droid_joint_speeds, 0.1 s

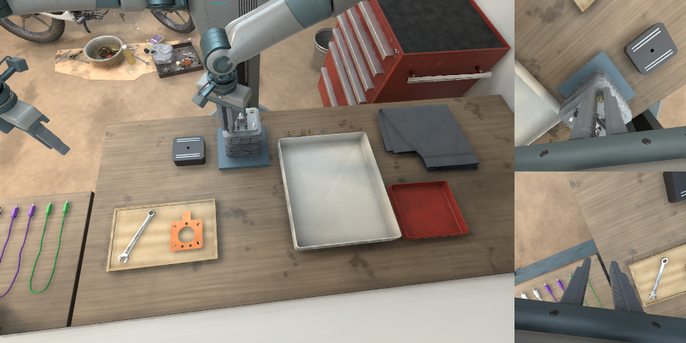R joints 124 67 -113 94 -77 98 -123, 558 -512 227, 0 0 -100, 52 85 0, 33. L joints 123 6 -113 101 -59 67 51, 514 -60 185, 0 0 -100, -51 -86 0, 12. Torso joints 670. Base. Camera 973 -44 813, -43 7 -90, 12 99 2

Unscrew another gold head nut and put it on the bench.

[0.00, 0.00, 0.00, 0.00, 0.00, 0.00, 0.00, 0.74, -0.12, 0.01, 0.16, -0.02, -0.13, 0.18, -0.89, 1.00, 0.000, 0.000, 0.000, 0.00]
